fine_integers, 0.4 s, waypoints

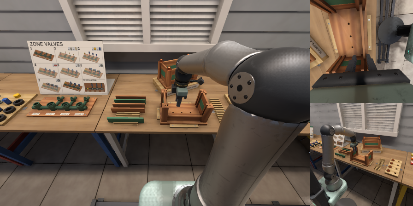R 477 25 994, 0 0 -100, -100 0 0, 30. Base. Camera 14 151 1446, 71 1 -71, 1 -100 0
47693,2542,99365,-22203,22219,-75,2993,0,0,0

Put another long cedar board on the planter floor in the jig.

50552,16526,100229,-22224,22222,-30,2993,-3,-3,0
